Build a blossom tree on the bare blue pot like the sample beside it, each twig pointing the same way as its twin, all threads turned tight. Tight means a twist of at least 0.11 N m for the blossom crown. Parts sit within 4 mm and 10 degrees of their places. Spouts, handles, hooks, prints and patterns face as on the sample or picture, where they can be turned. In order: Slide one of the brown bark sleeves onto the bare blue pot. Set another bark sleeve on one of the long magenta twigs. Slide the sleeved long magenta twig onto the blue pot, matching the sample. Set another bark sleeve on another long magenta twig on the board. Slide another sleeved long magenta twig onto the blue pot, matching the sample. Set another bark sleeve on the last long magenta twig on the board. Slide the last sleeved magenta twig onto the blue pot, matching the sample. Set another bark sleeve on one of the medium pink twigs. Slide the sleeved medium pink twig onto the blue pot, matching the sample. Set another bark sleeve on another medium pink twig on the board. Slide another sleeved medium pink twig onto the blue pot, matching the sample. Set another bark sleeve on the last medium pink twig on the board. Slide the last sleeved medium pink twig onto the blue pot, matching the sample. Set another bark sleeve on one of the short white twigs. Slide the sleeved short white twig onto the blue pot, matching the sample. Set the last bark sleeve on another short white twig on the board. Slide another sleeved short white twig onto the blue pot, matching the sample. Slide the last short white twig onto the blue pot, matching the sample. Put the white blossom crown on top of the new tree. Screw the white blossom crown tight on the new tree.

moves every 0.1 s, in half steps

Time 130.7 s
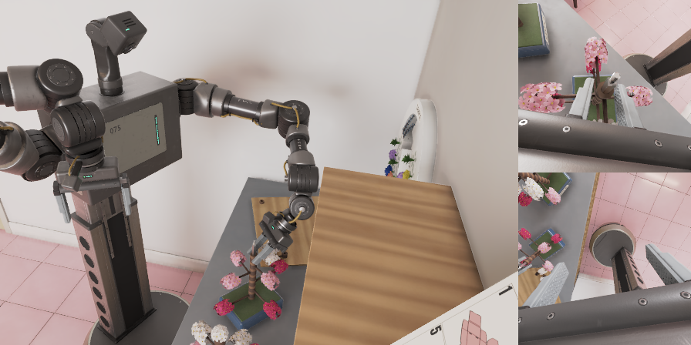C534 R418642418500600500404500472110e358568398 L502717466438574475462500593030e531639542

L516472506
L532446513
L546428519500498500500
L557428523500494500500
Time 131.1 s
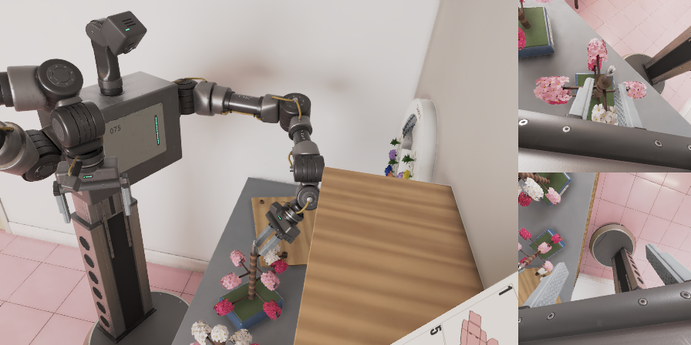C534 R418642417500600500404500472110e358568398 L508708468438574474462501592030e532633545

L564446525500488500500
L566486527502478501500
L569524530500468502500
L568552541500456500500
